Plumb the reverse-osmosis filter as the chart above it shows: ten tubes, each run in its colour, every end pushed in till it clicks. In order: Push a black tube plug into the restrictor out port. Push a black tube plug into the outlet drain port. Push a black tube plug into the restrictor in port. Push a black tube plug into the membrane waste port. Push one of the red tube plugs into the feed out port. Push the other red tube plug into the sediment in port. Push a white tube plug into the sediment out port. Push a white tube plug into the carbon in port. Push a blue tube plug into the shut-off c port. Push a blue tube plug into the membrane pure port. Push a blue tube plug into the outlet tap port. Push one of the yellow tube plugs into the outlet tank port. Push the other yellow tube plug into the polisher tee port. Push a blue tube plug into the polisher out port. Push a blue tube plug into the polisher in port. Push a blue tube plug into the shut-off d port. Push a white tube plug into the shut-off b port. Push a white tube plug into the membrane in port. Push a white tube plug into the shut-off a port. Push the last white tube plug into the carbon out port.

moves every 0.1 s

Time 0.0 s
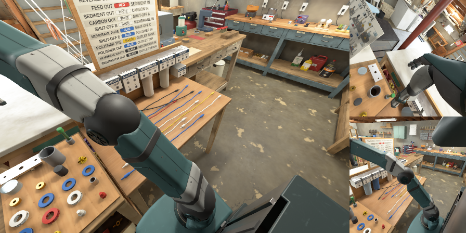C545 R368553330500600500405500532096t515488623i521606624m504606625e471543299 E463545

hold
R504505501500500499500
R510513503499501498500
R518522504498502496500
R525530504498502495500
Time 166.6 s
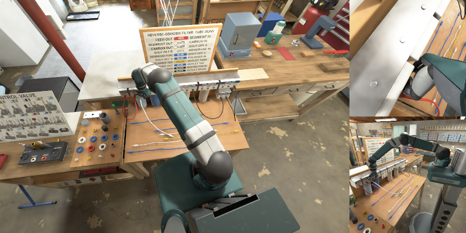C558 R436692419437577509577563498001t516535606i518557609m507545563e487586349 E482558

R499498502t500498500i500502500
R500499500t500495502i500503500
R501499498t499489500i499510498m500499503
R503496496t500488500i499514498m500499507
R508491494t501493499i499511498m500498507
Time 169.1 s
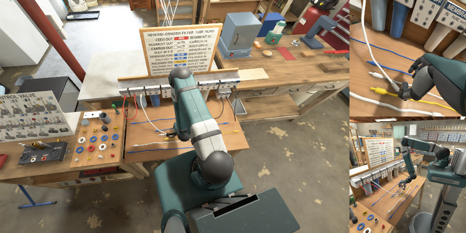C558 R498728363469595501509502600019t517523606i517571607m506543574e507592359 E482558

R513514493504498497500
R508508496
R504504498
hold
R501500500
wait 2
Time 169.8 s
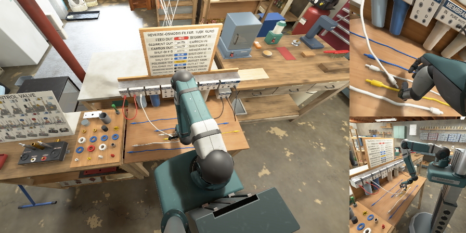C558 R501731361471596503509500600019t517523606i517571607m506543574e509599361 E482558

hold
R495502500500497499500t501505500i501495500
R490503500500494497500
R485504499500491496500
R483505499500489495500t500499500
R483509499500489495500t500505498i501494497m501500498
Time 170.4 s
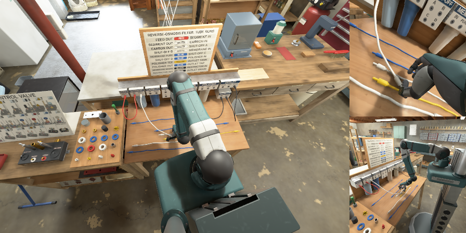C558 R496733361476597500497500600012t517528606i518567607m506543574e504599359 E482558

R486511500500490496500t500499500i500498500m501500500
R491513500t501505498i501493498m500500498
R496514499500498499500t500499501i499502502m500500501
R499509499t500499501i499503501
R500503500
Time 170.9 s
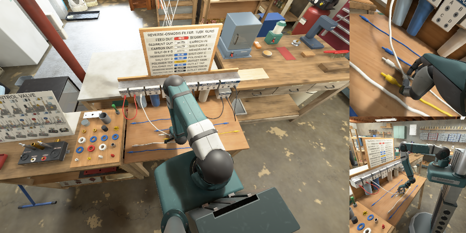C558 R492739361480598498488500599009t517530606i518564607m506543574e500604358 E482558

R500500500500500500500
R500500500
Rt500505500i500495500
R500503500
R500505500i501495500
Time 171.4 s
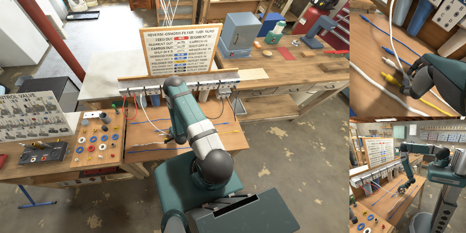C558 R492739361480598498488500599006t518532606i518562608m506543574e500604358 E482558

R500504500i501495500
Rt500499499i500498499
Rt501504497i501494497m500500498
Rt501510494i502490494m500500497
Rt501512494i502489494m500500497
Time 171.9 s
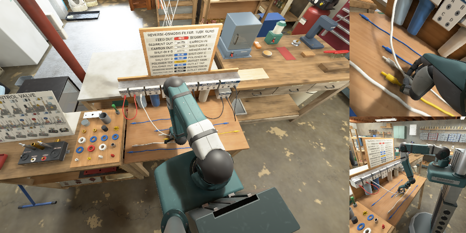C558 R492740361480598498488500599003t518533605i519558607m507543572e500605358 E482558

Rt501514494i502488494m500500497
Rt501510496i502491497m500500497
Rt500508496i501493497m500500497
Rm500500497
Rm500500497
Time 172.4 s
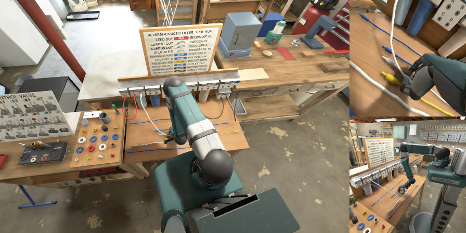C558 R492740361480598498488500599002t518533606i518558607m507543567e500605358 E482558

hold
Rm500500497
hold
hold
Ri501493497m500501498
hold
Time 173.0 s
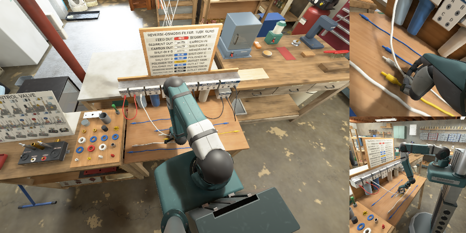C558 R492740361480598498488500599002t518534606i518558607m507544563e500605358 E482558

hold
hold
hold
hold
hold
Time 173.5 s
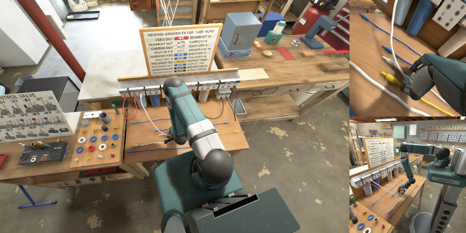C558 R492740361480598498488500599002t518534606i518558608m507544563e500605358 E482558

hold
R500490500
R499479500500498499500
R497472500499493495500
R495470500498488491500
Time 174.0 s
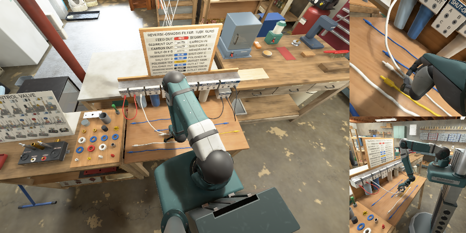C558 R492732361485599496482501598002t518535605i518558608m507544563e500597357 E482558

R490465500497483488500t501507496i502492495m500501500
R486461500496479487500
R482456500495476485500
R480453501495473484500t501509495i502490494
R477451505495470484500t501511495i502488493
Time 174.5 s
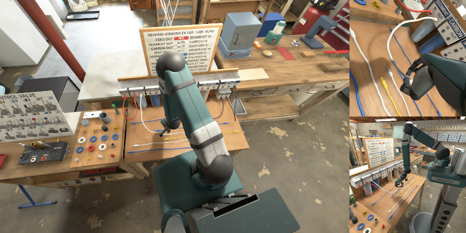C558 R485710361513598489446517583002t518535605i520558608m507545563e498568346 E482558

R474452511495470484500t501513493i502487491
R470457520494470485500t501515492i501485490
R467462529494469485500t502516491i501484489
R465469538493469485500
R465476545493469486500t502517490
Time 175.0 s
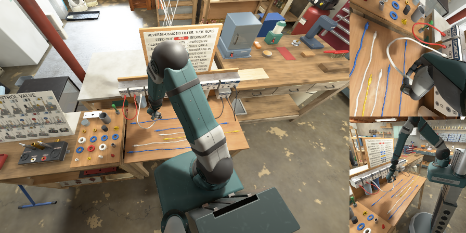C558 R471690375544590495419542541002t518534606i518557607m507545563e497553333 E482558

R467483549492470487500
R470488550492471489500
R476495549492473491500
R482502546492477492500
R488507541493481494500
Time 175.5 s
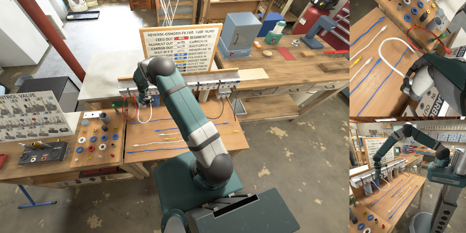C558 R459687400559581507420559494002t518534606i518557607m507545563e490571342 E482558

R492509536494485496500
R495509528497492498500
R497508521
R499505513
R499502506
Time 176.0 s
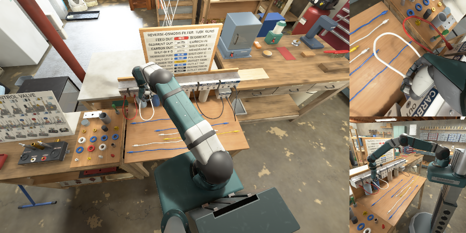C558 R457691412560579510422561484002t518534606i518557608m507545563e488588349 E482558

R499500502t502516490i503486491
Rt501512493i502489494m500500499
Rt500507495i501493496
hold
hold
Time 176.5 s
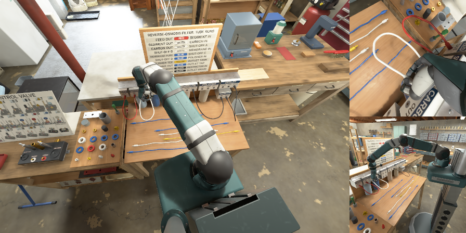C558 R457691412560579510422561484003t518534606i518558608m507545562e488589349 E482558

Rt501507496m500500501
R500501502499501499500
R500503508497503498500
R501504511496504498500
R501503511498503498500
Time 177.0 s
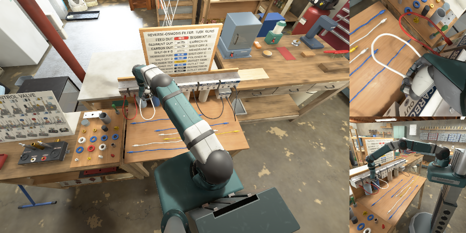C558 R457692415562578505423562485003t518534606i518558608m507545563e488596351 E482558

R500501508
R499499507500501500500
R498499506t500508496
R499499506t500510494i502490494
Rt499512493i502489493
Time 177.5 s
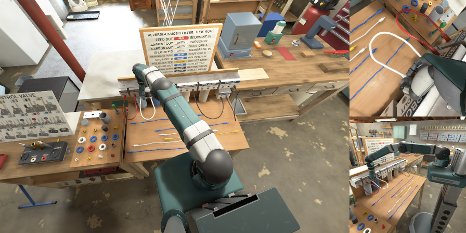C558 R457692418562578504423562485003t520534606i518557608m507545563e489602352 E482558

Rt500514492i503487492
Rt500516491i503486491
R498498502502499501500t500517489i504484489
R498498502505496503500t500518489i504482489
R498497502509492506500t500519489
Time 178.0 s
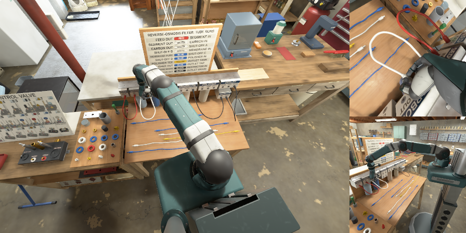C558 R457692418560579509422561485002t520534606i518557608m507545563e489598352 E482558

R499497502512490507500
R499497502514490507500
R499498501513491506500
R499498500510493505500
R500498500506496502500
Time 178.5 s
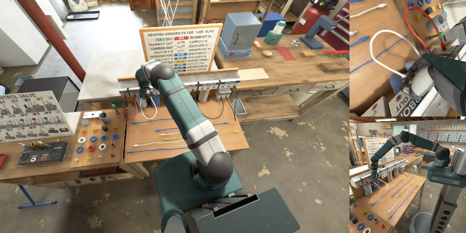C558 R456691419548581534418555485002t519535607i518557608m507545563e490581348 E482558

R500499500i504483488
R500500500500500500500t499514492i503486491m500500499
Rt499510495i502490494
Rt499509495i502491494
hold
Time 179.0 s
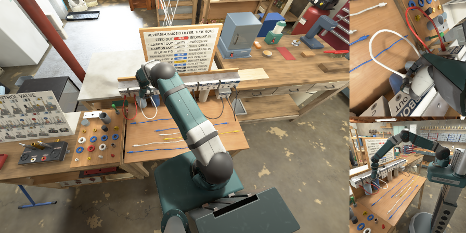C558 R456691419548581535418555485002t519534607i518557608m507545562e491580348 E482558

Rt499509495m500500501
R500500501
R500499502
R500498503
R500498505t499511494i502489493
